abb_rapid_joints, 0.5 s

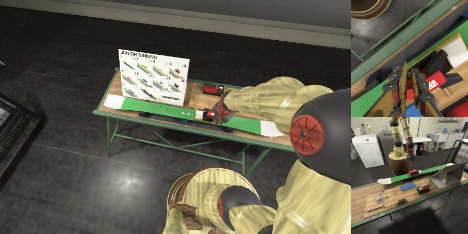R joints -5 -17 51 112 -4 23 -133, 439 30 113, 19 -1 -98, 61 78 11, 7. Torso joints 259. Base. Camera 38 201 873, 46 6 -89, 14 -99 0
MoveAbsJ [-5.0,-17.5,51.4,112.5,-3.9,22.9,-133.1], vmax, fine, tool0;
g_MoveTo 7.5;
Set_torso [259.3];
Set_base [0.0,0.0,0.0];

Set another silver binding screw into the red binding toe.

MoveAbsJ [-4.8,-16.5,51.7,111.7,-3.8,22.4,-133.9], vmax, fine, tool0;
g_MoveTo 0.0;
Set_base [-0.2,0.2,0.0];
